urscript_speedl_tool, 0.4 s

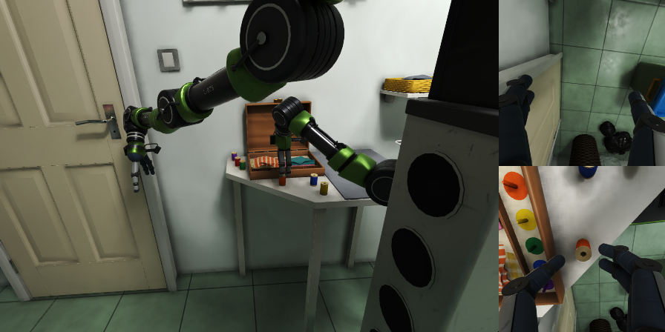R 111 356 806, 1 100 0, 5 0 -100, 46, tips 0 -32 146, 12 31 147, -12 31 147. L -423 382 816, 0 100 0, 7 0 -100, 126, tips 0 75 145, 12 -74 147, -12 -74 147. Base. Camera 1200, -1 39 92, 100 4 0

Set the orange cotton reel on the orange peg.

speedl(in_tool([0.001, 0.000, 0.032, 0.00, 0.00, 0.00]), a=5) # right
rq_move(162) # right
set_thumb([0.000, 0.000, 0.000]) # right
set_index([0.000, 0.000, 0.000]) # right
set_middle([0.000, 0.000, 0.000]) # right
speedl(in_tool([0.000, 0.000, 0.000, 0.00, 0.00, 0.00]), a=5) # left
rq_move(0) # left
set_thumb([0.000, 0.000, 0.000]) # left
set_index([0.000, 0.000, 0.000]) # left
set_middle([0.000, 0.000, 0.000]) # left
set_base([0.000, 0.000, 0.000])
